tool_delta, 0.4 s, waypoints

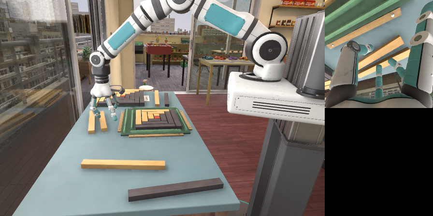R -263 361 863, 0 100 1, -94 1 -33, 52, tips 0 -34 147, 111 -36 130, 20 27 146, -20 28 146, -112 -36 130. Base. Camera 424, 1 36 93, 100 -3 0

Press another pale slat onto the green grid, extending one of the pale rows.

R497514517499500499501t500501499i502499498m500501501r500501501l500500500 B500500500
